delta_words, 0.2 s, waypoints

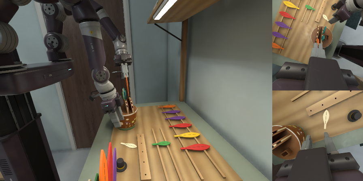R -96 296 511, 21 98 7, -16 10 -98, 40. L -66 133 710, 13 87 -48, -97 0 -26, 2. Base. Camera 413, -2 30 96, 100 6 0

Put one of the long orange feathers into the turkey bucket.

R right 9 down 39 near 21 tipnear 3 cw 9 tipleft 12 L right 0 tipaway 0 close 2 B500500500
